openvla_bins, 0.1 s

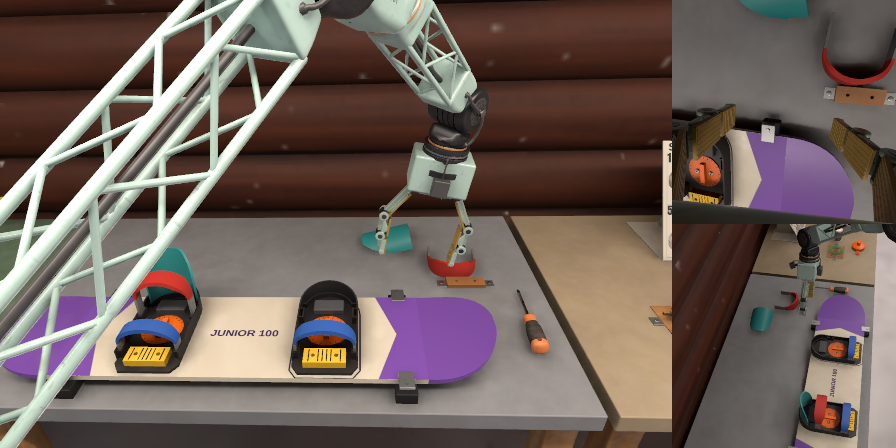R 181 63 1057, -14 85 51, 98 18 -2, 142. Camera 717, -3 -86 -51

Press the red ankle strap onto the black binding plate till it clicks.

143 124 144 142 133 123 206
